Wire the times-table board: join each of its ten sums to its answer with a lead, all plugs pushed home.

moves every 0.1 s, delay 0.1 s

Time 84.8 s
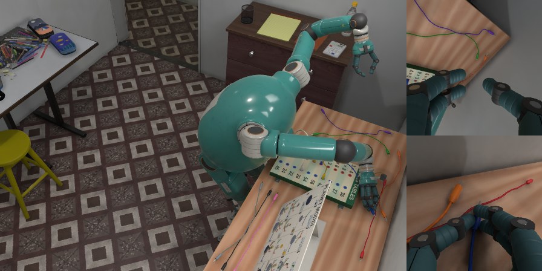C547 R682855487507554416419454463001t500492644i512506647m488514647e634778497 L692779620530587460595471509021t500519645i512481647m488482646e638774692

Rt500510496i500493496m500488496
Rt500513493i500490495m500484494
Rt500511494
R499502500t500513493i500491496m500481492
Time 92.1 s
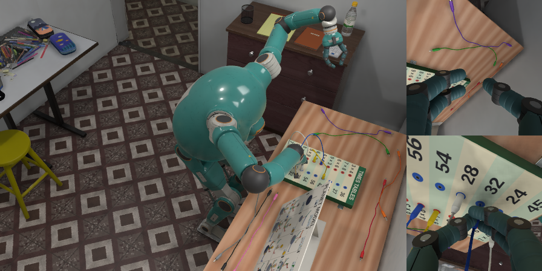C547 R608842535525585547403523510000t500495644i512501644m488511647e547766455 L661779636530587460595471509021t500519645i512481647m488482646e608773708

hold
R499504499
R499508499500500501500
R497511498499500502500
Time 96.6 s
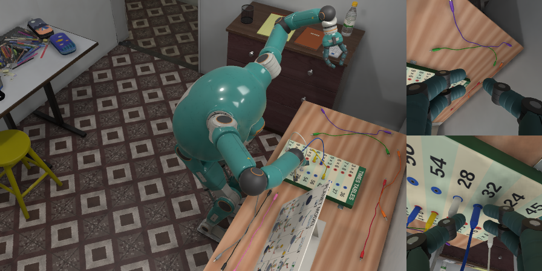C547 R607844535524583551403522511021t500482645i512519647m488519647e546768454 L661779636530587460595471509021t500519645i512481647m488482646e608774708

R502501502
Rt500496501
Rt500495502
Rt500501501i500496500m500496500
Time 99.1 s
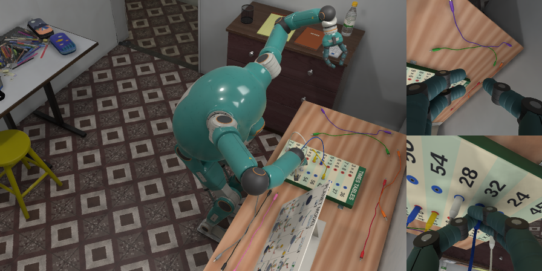C547 R608844536524582551403522511000t500496644i512500645m488513646e547768455 L661779636530587460595471509021t500519645i512481647m488482646e608774708

Rt500519488i500486492
hold
hold
R499499499m500480491
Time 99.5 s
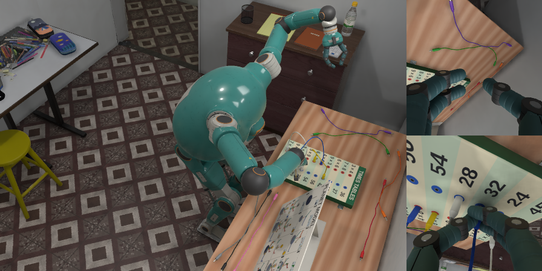C547 R608844536524582551403522511000t500496644i512500645m488513647e547768455 L661779636530587460595471509021t500519645i512481647m488482646e608774708

R499498497
R498499496
R498499496e496495500
Re497495500
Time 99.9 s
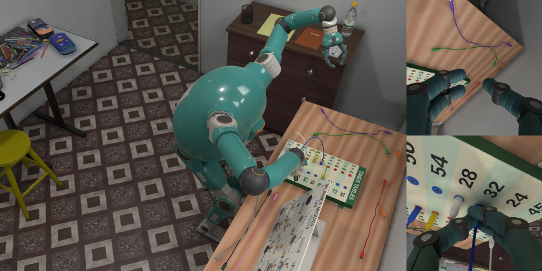C547 R608844535524582551403522511000t500496644i512500645m488513646e546768454 L661780636530587460595472509021t500519645i512481647m488482646e608774708

hold
Rt500519488
hold
hold
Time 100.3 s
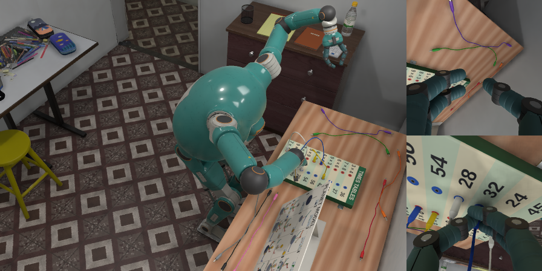C547 R608844535525582551403522511000t500496644i512500645m488512646e546767455 L661780636530587460595472509021t500519645i512481647m488482646e608774708

R499499499
R501500501
R501502502
R500506501500500501500t500516491i500488494m500483493
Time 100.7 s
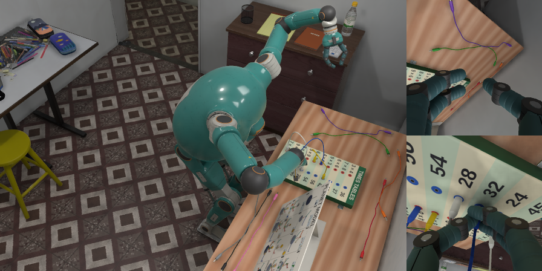C547 R608844535525582551403522511000t500496644i512500645m488513646e547767455 L661779636530587460595471509021t500519645i512481647m488482646e608774708

R498510501499500502500t500513493i500491495m500486494
R497512500499500503500t500515492i500490494m500485493
R497513500t500518490i500488493m500483492
R497515500t500520488i500486492m500482492
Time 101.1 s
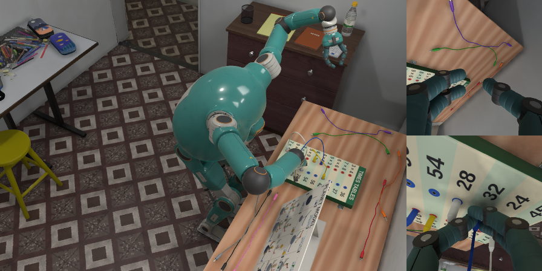C547 R608846536524583551403521511000t500495644i512500645m488512646e548768455 L661779636530587460595471509021t500519645i512481647m488482646e608774708

R497515500
hold
hold
hold
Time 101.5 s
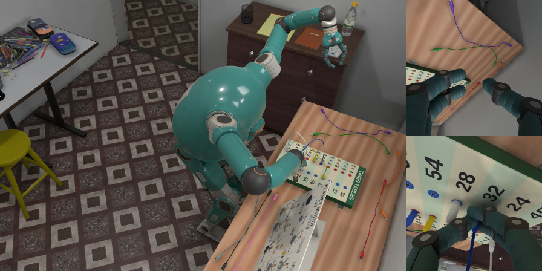C547 R608846536524582551403521511000t500496643i512499644m488512645e548769455 L661780636530587460595471509021t500519645i512481647m488482646e608774708

hold
hold
hold
R498506500499500501500t500517491i500489494m500485494 L500510492499498504500
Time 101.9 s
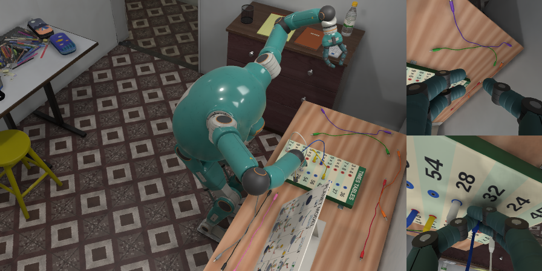C547 R608846536524582551403521511000t500496643i512499644m488512645e548769455 L661780636530587460595471509021t500519645i512481647m488482646e608774708

R500500500500500500500t500507497i500495498m500494498 L500522484499495510500
R500500501t500499500i500501500m500500499 L499534476499490520500
R500500501t500498500i500502500m500501500 L497541470499485529500
R499500500t500497499i500503499m500502499 L497535463501482534500
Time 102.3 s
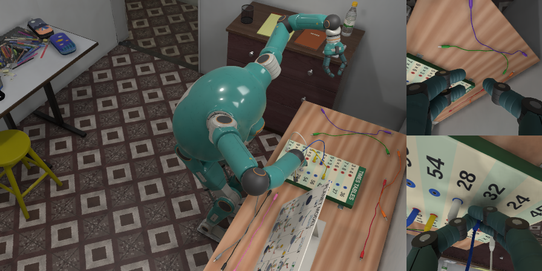C547 R608845536524582552403521512000t500494644i512501645m488513646e548769455 L660791628514591461598493520021t500519645i512481647m488482646e610771707

R499499498t500497500i500504500m500503500 L496525458503481536500
R497496495t500489501i500514501m500509500 L496523457505481536500
R495491491i500515502m500507501 L496526460508481536500
R489476477500501500500t500491502m500503501 L498535469511481536500e539494462
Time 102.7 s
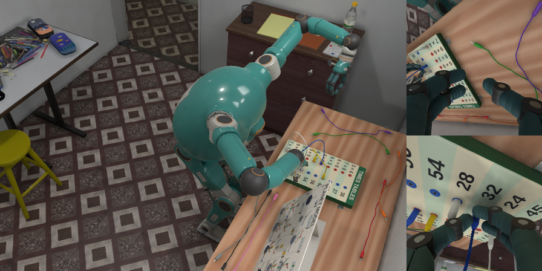C547 R607844534524582551403521511009t500487644i512509645m488519646e546768454 L657804610474590466578541548021t500519645i512481647m488482646e628762694

R484461463499503501500i500507501m500499500 L500543479513482535500e534501464
R481452459498509503500t500497501m500498500 L500548486515484534500e532509464
R481450462498515505500 L500554491516485533500e532516461
R484447467498520507500i500501500 L501559494517487531500e530525460
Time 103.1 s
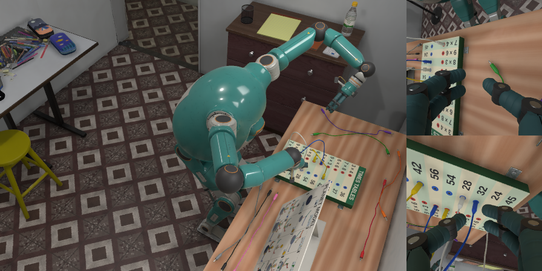C547 R600826519527584548404519521021t500481645i512518646m488520646e526762453 L656823601437573472534557575021t500519645i512481647m488482646e645763677

R487444473498524508500 L499559495516490527500
R490441480498527507500 L497546496511494517500
R490440484498529506500 L496528498505498506500
R487443481499530505500 L498513499501499501500
